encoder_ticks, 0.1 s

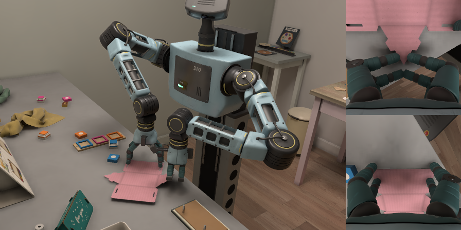R joints 117 -1 -126 103 -65 53 133, 358 34 14, -2 -1 -100, -68 73 0, 101, tips 19 -59 131, 19 59 131, -19 59 131, -19 -59 131. L joints 47 59 -59 131 -111 98 -72, 353 197 17, 1 0 -100, -74 -68 -1, 11, tips 19 14 109, 19 -13 108, -19 -6 108, -19 6 108. Torso joints 617. Base. Camera 1001 858 685, -62 -66 -42, -75 66 5
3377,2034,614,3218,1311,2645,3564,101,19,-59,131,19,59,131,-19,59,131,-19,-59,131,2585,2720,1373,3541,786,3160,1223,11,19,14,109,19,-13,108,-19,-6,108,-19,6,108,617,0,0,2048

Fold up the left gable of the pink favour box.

3366,2027,610,3206,1314,2650,3557,102,19,-59,131,19,59,131,-19,59,131,-19,-58,132,2626,2667,1383,3509,811,3204,1235,5,19,11,107,19,-10,106,-19,-4,107,-19,4,106,617,0,0,2048
